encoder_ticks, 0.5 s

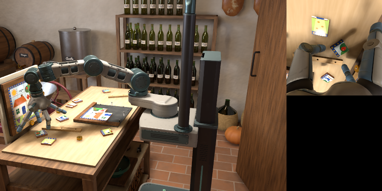R joints 12 -47 60 43 12 81 54, 655 244 895, -3 -6 -100, 86 -50 0, 77, tips 0 -48 158, 124 0 138, 0 48 157, -124 0 138. Torso joints 571. Base. Camera -165 1301 1510, 24 -90 -35, -97 -26 0
2184,1510,2727,2541,2181,2965,2663,77,0,-48,158,124,0,138,0,48,157,-124,0,138,571,0,0,2048

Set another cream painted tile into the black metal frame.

2081,1633,2792,2429,2175,3012,2745,77,0,-48,157,124,0,138,0,48,157,-124,0,138,571,0,0,2048
